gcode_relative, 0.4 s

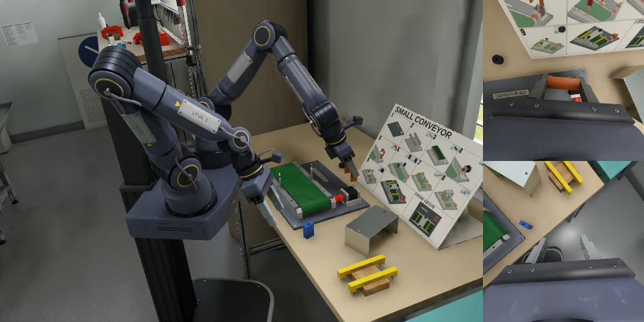R 340 -272 173, 41 -10 -91, -10 -99 6, 66. L 550 65 113, 39 12 -91, 31 -95 0, 57. Base. Camera 476 -1103 789, -22 85 -47, 98 19 -11

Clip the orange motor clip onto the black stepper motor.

T1 G91 G1 X0.0 Y-0.4 Z-0.1
T2 G91 G1 X-4.1 Y-37.5 Z-7.6 A0.1 B0.1 C10.0 S47.5
